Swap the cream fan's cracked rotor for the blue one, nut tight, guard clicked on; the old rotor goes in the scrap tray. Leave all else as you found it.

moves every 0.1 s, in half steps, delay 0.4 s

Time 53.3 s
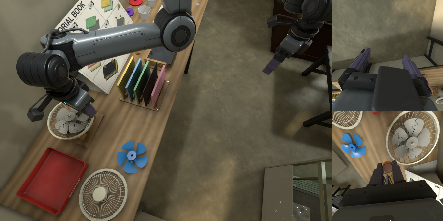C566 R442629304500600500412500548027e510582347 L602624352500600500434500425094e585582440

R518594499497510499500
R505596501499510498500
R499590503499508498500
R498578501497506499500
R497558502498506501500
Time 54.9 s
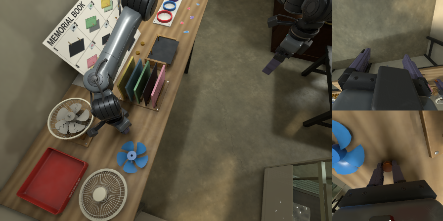C566 R456670302500600500421500562027e481582378 L602624352500600500434500425094e585582440

hold
R502494499
R502482499
R502462499
R500440500
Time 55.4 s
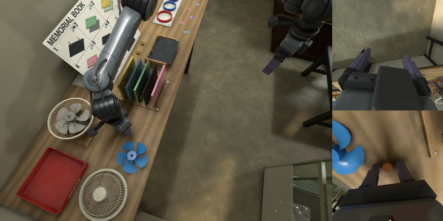C566 R456670303500600500421500562052e481582378 L602624352500600500434500425094e585582440

R499420498e573514474
R496406498e604514444
R488404500e612506413
R470406501e596492402
R447422505e554486410
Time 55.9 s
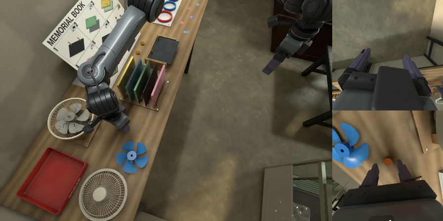C566 R456656302500600499421500562052e491584376 L602624352500600500434500425094e585582440

R423444508e502488425
R407466508e459492443
R399484506e434494462
R398496504e418494479
R397502507
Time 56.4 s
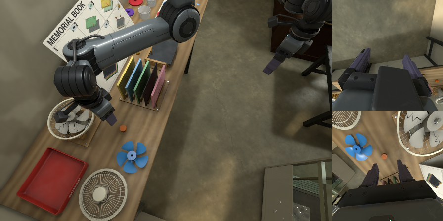C566 R445634303500600499421500562052e509583353 L602624352500600500434500425094e585582440

R412516505
R441540502
R472552503
R490544503
R500526500
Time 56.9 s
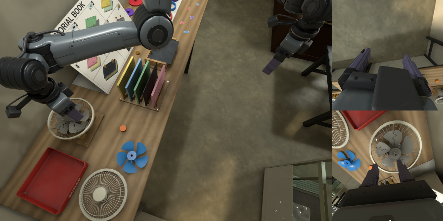C566 R416635305500600500421500562052e487581348 L602624352500600500434500425094e585582440

hold
R503502501
hold
hold
hold
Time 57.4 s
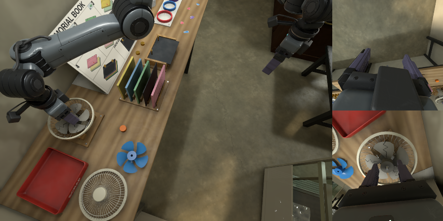C566 R413643306500600500421500562052e478581357 L602624352500600500434500425094e585582440

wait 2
R500500500500500500460
R499500498500500500460
R500500500500500500460
R500500500
R500500500500500500460
R500500500500500500490
R500494500500500500490
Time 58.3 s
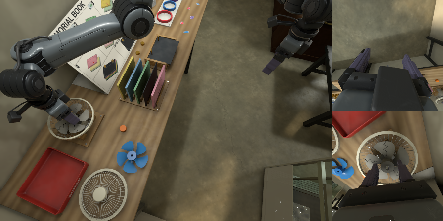C566 R414643306500600500421500562042e478581357 L602624352500600500434500425094e585582440

R500482500500500500490
R499462498
R499440498
R496432486
R489434462502500499500
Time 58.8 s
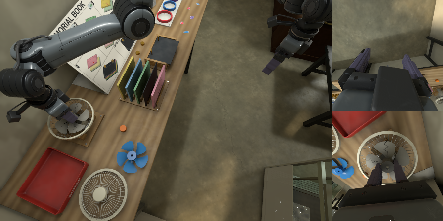C566 R414641306500600500421500562034e479581355 L602624352500600500434500425094e585582440

R481452437
R477478414
R475496403
R474500401
R474498401
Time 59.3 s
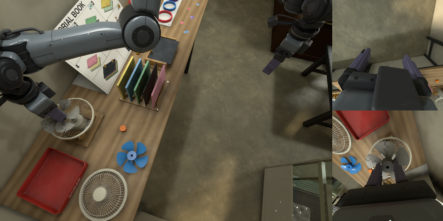C566 R411625297500600500422500562034e481577340 L602624352500600500434500425094e585582440

R476498400
R477502407
R479506417
R484512437
R489516462
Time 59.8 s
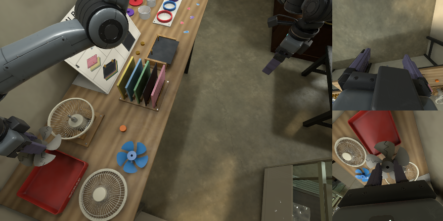C566 R404624270500600501421500562034e460565333 L602624352500600500434500425094e585582440

R494514482
hold
hold
hold
R500502500
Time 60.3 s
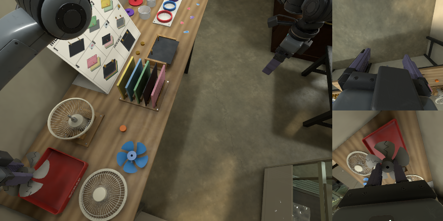C566 R400628256500600500421500562034e450550324 L602624352500600500434500425094e585582440

R500508500e502510499 L500508500e500508500
R500518500e503522501 L500520500e500520500
R500532500e500534500 L500532500e500532500
R500542500e499538498 L500542500e500540500
R500550500e499538498 L500550500e501542502
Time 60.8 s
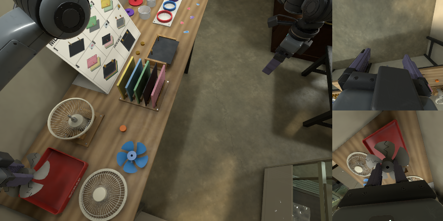C566 R400628256500600500421500562034e450551324 L602625352500600500434500425094e585583440

R500550500e499538498 L500550500e501540502
R500542500e500538500 L500542500e500540500
R499538498e500540500 L500538500e500540500
R499538498e500540500 L500538500e500540500
R500538500e500540500 L500538500e500540500
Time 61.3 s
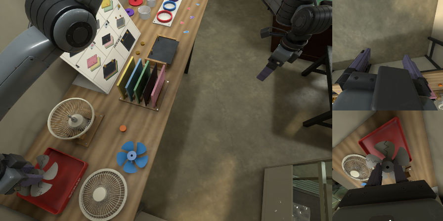C566 R400642256500600500421500562034e450561323 L602638352500600500434500425094e586593440

R500538500e501542502 L500538500e500540500
R500540500e500542500 L500540500e500540500
R500542500e500540500 L500540500e500540500
R500538500e500540500 L500538500e500540500
R500536500e500542500 L500538500e500540500
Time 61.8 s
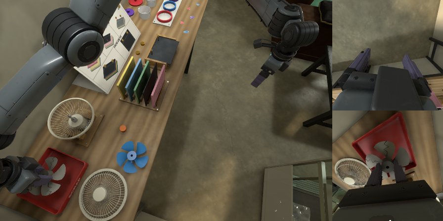C566 R400651256500600500421500562034e450573323 L602648352500600500434500425094e585604440

R500530500e501544502 L500530500e499540498
R500518500e501534502 L500518500e499530498
hold
hold
hold
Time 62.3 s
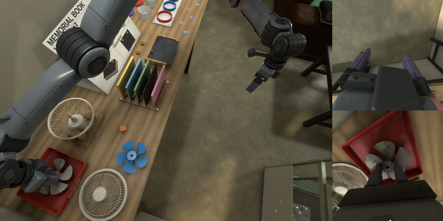C566 R400662256500600500421500562034e450584324 L602658352500600500434500425094e585616440

hold
hold
R495504496
R491508493
R492510495
R497512499
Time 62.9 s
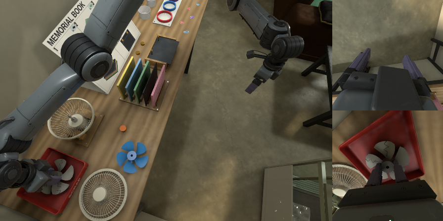C566 R400663256500600500421500562034e450586324 L602659352500600500434500425094e585617440

R501508502
hold
hold
R500500500500500500518
hold
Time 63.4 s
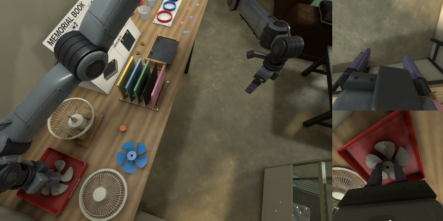C566 R399665255500600500421500562034e449583322 L602659352500600500434500425094e585617440

hold
hold
hold
hold
R500498500 L500496500
R500488500e500486500 L500488500e500486500
